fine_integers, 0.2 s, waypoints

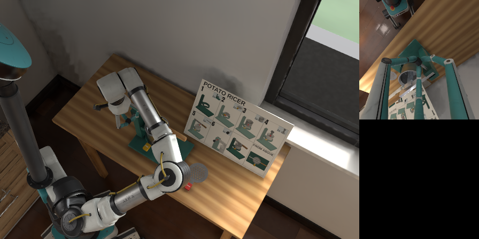R 429 47 231, 11 5 -99, 79 60 12, 15, tips 0 -14 198, 10 6 198, -14 7 199. Base. Camera 204 -647 1500, 28 40 -88, 81 -59 -1
42919,4697,23117,13612,27479,1454,1467,0,-1354,19848,1005,642,19842,-1391,734,19903,0,0,0

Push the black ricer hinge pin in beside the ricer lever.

43462,4882,23113,13610,27451,1480,0,-100,-246,19504,-394,39,19339,493,-380,19102,-1,20,0
